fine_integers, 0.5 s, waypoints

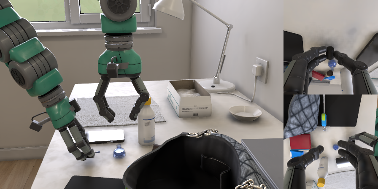R 637 -461 147, 0 1 -100, -86 51 0, 32, tips 0 -25 145, 12 24 146, -12 25 147. L 571 -373 31, 40 -14 -91, 33 94 0, 13, tips 0 14 146, 12 -16 146, -12 -17 147. Camera 407 -1041 390, 41 86 -30, 90 -44 -2
63688,-46063,14697,-15481,27262,55,3239,0,-2511,14522,1152,2386,14614,-1151,2491,14657,57117,-37260,3055,4506,26712,-1030,1336,0,1380,14552,1151,-1640,14613,-1152,-1692,14684

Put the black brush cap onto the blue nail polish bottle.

63693,-46059,14699,-15482,27262,53,3190,0,-2522,14593,1152,2391,14608,-1152,2453,14661,58252,-37048,6295,-485,27479,-5085,15,0,580,14252,1152,-990,14412,-1152,-742,14384
